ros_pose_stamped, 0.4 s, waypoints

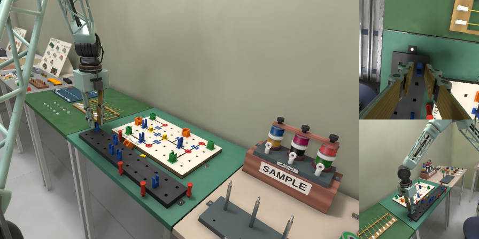R 552 640 50, 0 0 -100, 100 0 0, 28. Base. Camera 103 -249 530, 69 58 -43, 67 -74 7
pose: {position: {x: 0.5519, y: 0.6397, z: 0.0504}, orientation: {x: -0.708, y: -0.706, z: 0.000, w: 0.001}}
gripper: {position: 0.0281}
base: {forward: 0.0000, left: 0.0000, turn_left: 0.000}

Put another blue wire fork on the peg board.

pose: {position: {x: 0.5518, y: 0.6395, z: 0.0505}, orientation: {x: -0.707, y: -0.707, z: 0.002, w: -0.001}}
gripper: {position: 0.0001}
base: {forward: 0.0001, left: -0.0002, turn_left: 0.000}
